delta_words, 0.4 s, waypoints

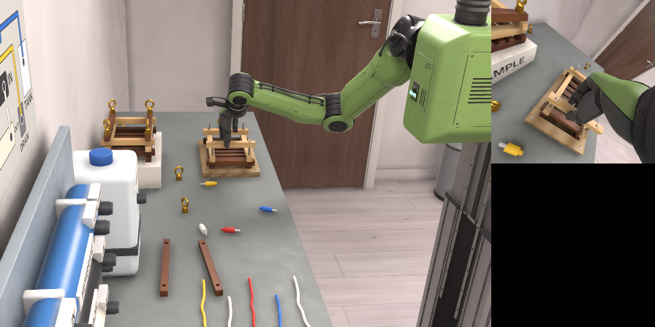R -27 685 1569, -1 100 -1, -18 1 98, 12, tips 15 34 125, 22 61 126, 3 60 126, -10 40 66. Base. Camera 784, 2 43 90, 100 -5 0

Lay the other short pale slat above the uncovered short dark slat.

R down 25 near 1 tipnear 1 close 12t499510498i500497499m501494498r500500499 B500500500
